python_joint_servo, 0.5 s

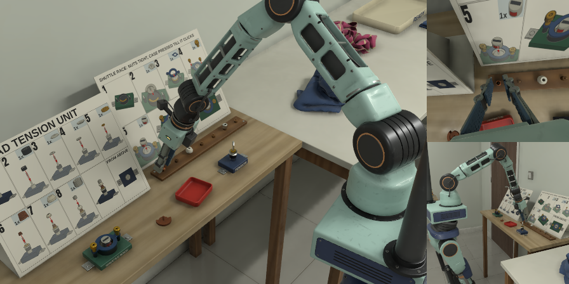R joints 24 54 26 100 108 -16 54, 641 -28 42, 39 2 -92, 4 -100 0, 28. Torso joints 429. Base. Camera -171 921 1035, 45 -67 -60, -83 -56 0
arm.servo_j([0.414, 0.947, 0.462, 1.744, 1.887, -0.287, 0.939])
arm.gripper.move(0.028)
torso.move(0.429)
base.move(0.000, 0.000, 0.000)

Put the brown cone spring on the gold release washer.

arm.servo_j([0.410, 0.948, 0.456, 1.744, 1.882, -0.282, 0.947])
arm.gripper.move(0.000)
